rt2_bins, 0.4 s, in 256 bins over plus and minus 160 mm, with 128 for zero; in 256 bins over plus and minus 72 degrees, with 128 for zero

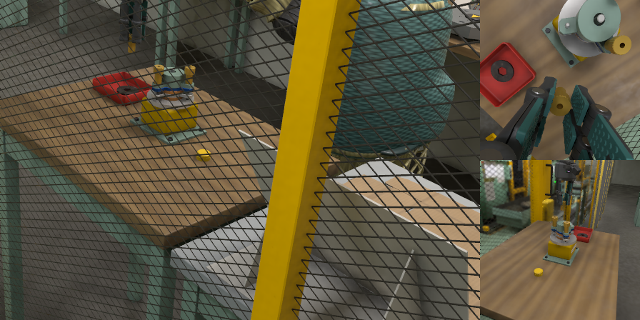R 714 -252 216, 1 1 -100, 86 51 1, 21. Camera 1785 897 726, -71 -53 -46, -64 76 12

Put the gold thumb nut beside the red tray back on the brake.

0 90 173 127 127 128 208 255
